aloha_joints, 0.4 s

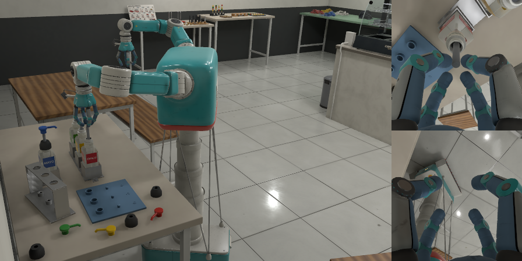R joints 84 94 -69 108 -72 94 13, 399 -423 297, -1 0 -100, -93 -36 1, 49, tips 0 -31 123, 31 0 123, 0 31 123, -31 0 123. L joints 88 85 -79 122 -77 84 1, 381 328 236, 0 1 -100, 59 -81 -1, 19, tips 0 16 123, 17 0 123, 0 -17 123, -15 0 123. Torso joints 442. Base. Camera -155 1731 825, 7 -92 -39, -100 -8 2
[1.531, 1.489, -1.374, 2.129, -1.344, 1.463, 0.012, 0.15, 0.000, 0.016, 0.123, 0.017, 0.000, 0.123, 0.000, -0.017, 0.123, -0.015, 0.000, 0.123, 1.469, 1.637, -1.208, 1.886, -1.265, 1.649, 0.228, 0.39, 0.000, -0.031, 0.123, 0.031, 0.000, 0.123, 0.000, 0.031, 0.123, -0.031, 0.000, 0.123, 0.442, 0.000, 0.000, 0.000]

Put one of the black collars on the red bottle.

[1.578, 1.501, -1.336, 2.108, -1.284, 1.528, 0.000, 0.15, 0.000, 0.017, 0.123, 0.016, 0.000, 0.123, 0.000, -0.017, 0.123, -0.017, 0.000, 0.123, 1.469, 1.637, -1.208, 1.886, -1.265, 1.649, 0.228, 0.39, 0.000, -0.031, 0.123, 0.031, 0.000, 0.123, 0.000, 0.031, 0.123, -0.031, 0.000, 0.123, 0.442, 0.000, 0.000, 0.000]
